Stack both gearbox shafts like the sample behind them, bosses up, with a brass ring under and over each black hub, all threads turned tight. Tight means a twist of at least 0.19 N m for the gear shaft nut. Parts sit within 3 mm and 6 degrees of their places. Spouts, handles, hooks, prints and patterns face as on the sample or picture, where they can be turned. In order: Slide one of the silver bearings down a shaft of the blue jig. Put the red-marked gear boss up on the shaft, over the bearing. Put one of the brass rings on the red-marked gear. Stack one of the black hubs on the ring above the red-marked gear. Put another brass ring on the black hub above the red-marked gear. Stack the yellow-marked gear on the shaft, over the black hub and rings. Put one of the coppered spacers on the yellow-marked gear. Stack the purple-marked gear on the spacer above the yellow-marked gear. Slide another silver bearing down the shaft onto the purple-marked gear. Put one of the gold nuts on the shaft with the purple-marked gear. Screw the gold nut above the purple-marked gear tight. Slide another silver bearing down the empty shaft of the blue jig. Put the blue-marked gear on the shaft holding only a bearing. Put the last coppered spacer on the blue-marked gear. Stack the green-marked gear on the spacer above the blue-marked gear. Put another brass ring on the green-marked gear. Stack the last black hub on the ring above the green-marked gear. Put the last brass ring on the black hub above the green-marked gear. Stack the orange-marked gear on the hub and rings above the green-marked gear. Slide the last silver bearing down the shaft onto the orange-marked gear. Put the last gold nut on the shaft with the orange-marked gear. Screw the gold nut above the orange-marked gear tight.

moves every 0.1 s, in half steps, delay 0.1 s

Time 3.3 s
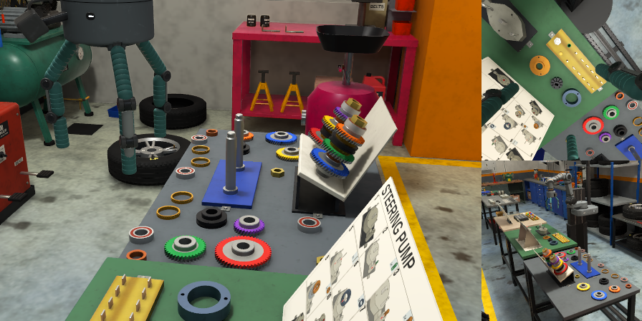C522 R461558401500600500401500513128e403478394

hold
B501500499
B504500496
B509500492
B514500488
B518500484
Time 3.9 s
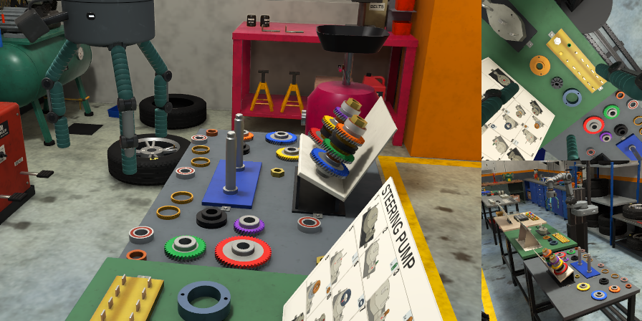C522 R462558401500600500401500514128e404478395

B522501480
B527502477
B531502473
B535502470
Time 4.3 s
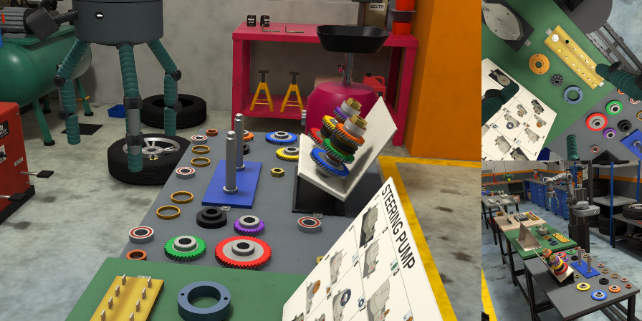C522 R464558404500600500402500520128e406478401

B540504466
B544506463
B548507459
B551509457
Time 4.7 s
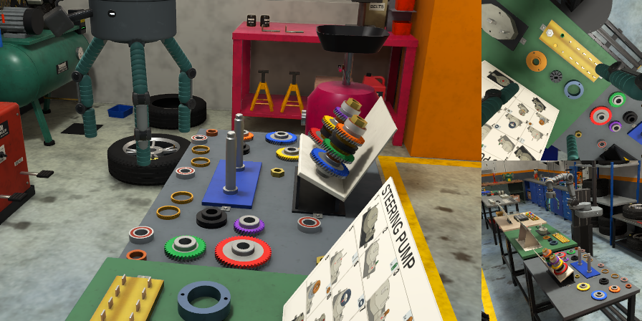C522 R467558409500600500405500530128e409478413

B555512455
B559514452
B560517450
B563521448
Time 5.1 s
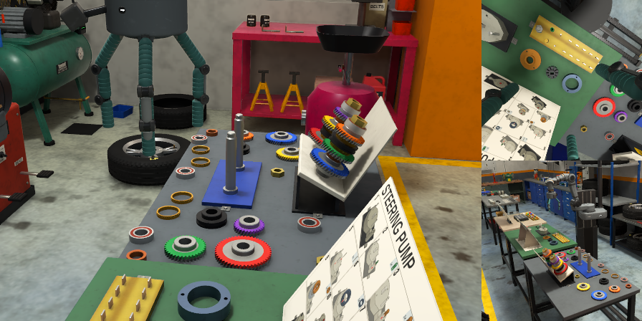C522 R470558418500600500409500542128e413478429

B565524446
B566527446
B566530444
B566534443
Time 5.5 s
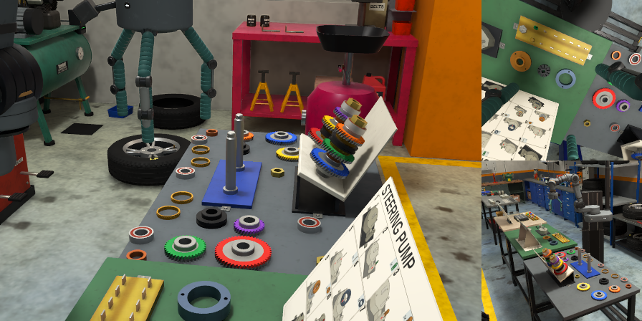C522 R471558430500600500417500556128e416478449

B566537442
B565540442
B562543442
B560545443
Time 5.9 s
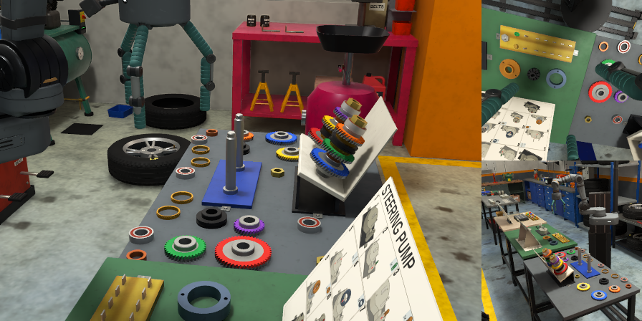C522 R468558443500600500428500569128e418478472

B556546444
B553548444
B551549444
B546549447
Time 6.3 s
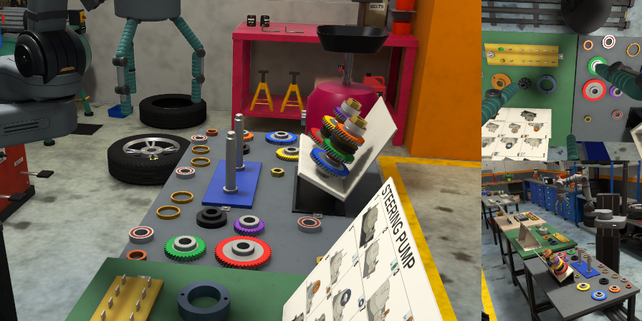C522 R462558460500600500443500582128e418478500

B542549448
B539548450
B535547452
B530545455
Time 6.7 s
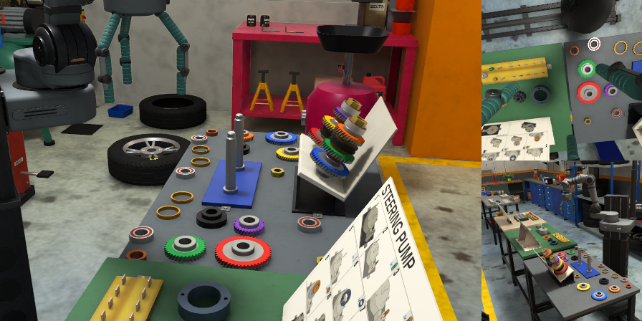C522 R456558472500600500454500589128e417478516

B527543456
B524540459
B520537463
B517534466
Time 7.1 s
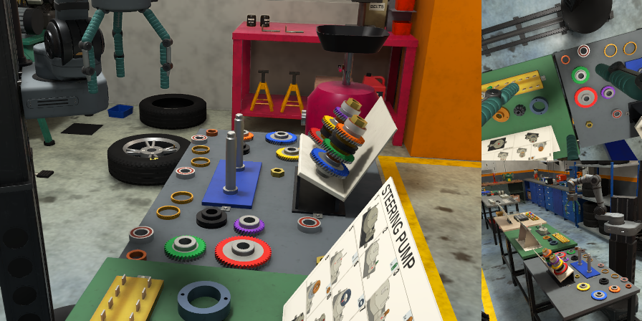C522 R448558484500600500466500594128e415478532

B514530469
B512527473
B510524477
B506517481
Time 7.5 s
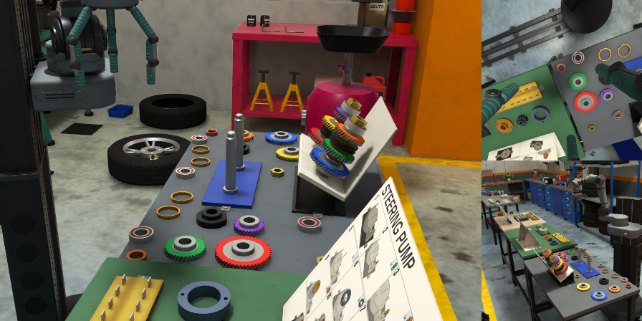C522 R441558492500600500475500597128e413478544

B503507484
B501500487
B499499492
B499500496
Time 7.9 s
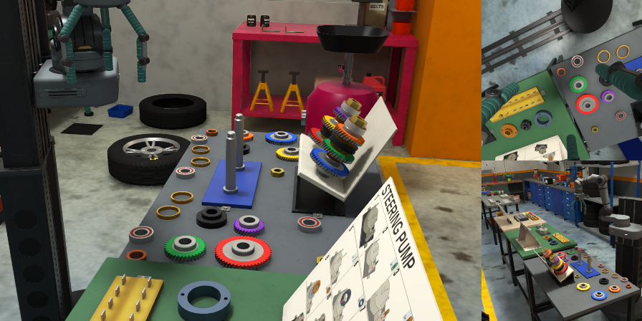C522 R437558494500600500481500598128e411478546

hold
hold
hold
hold
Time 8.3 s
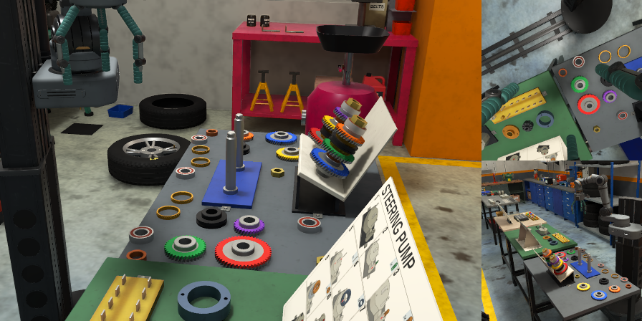C522 R436558494500600500481500598128e411478546

hold
hold
hold
hold
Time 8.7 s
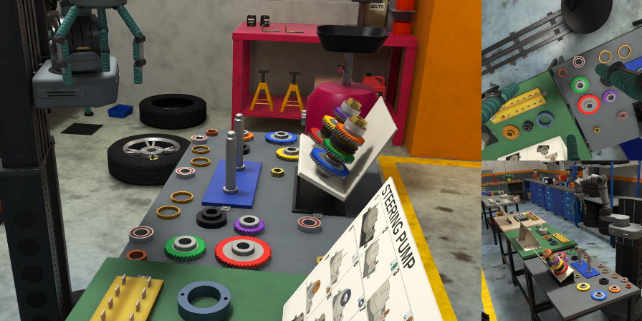C522 R436558494500600500481500598128e411478546

hold
R500502500500500500460
R503512503500500500460
R502526506500500500460
R506548510500500500460
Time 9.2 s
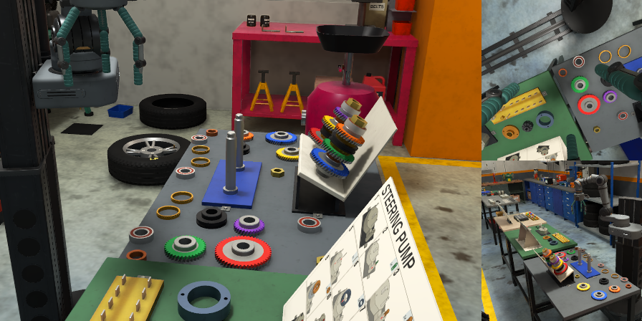C522 R436560494500600500481500598121e411478546

R509572516500500500460
R511592519500500500461
R511602522
R512606524
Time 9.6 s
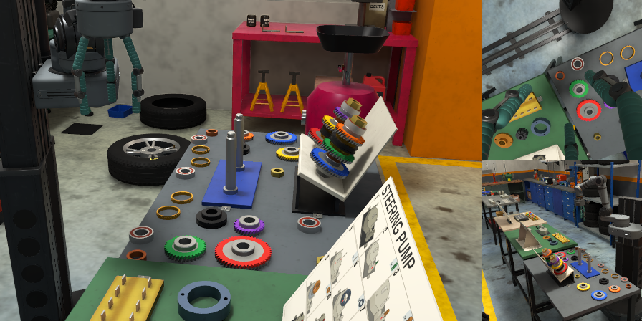C522 R438574497499600501481499598091e414478545

R512606524
R512610524
R511608522
R512608524
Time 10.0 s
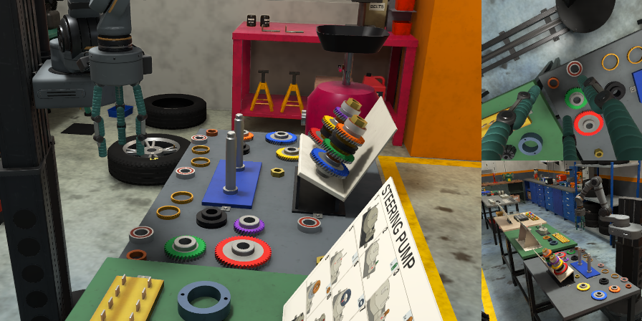C522 R441601503499600501481499598070e424483533

R512606524
R512606524
R511606522
R511596519
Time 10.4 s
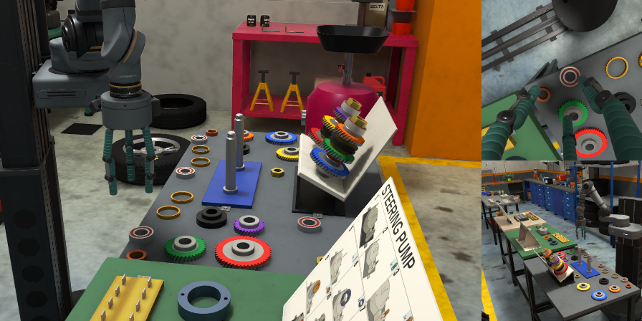C522 R443621507499600501481499598070e434491522

R510584518
R508558512
R504534507
R501514502
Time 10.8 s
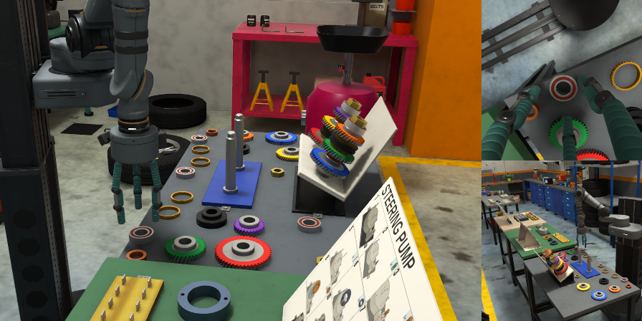C522 R445639511499600501481499598070e445506511

hold
hold
hold
R501516502
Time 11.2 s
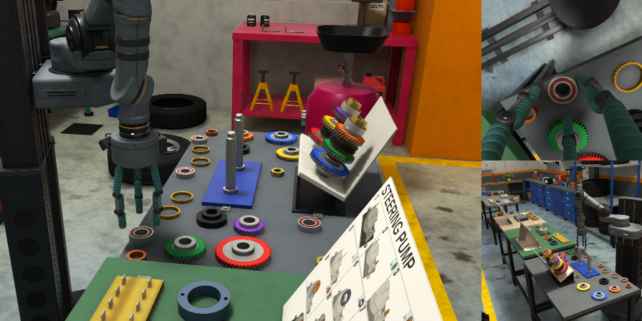C522 R445641511500600500481499598070e445508510

R504532502
R503538500
R503534500
R500528500
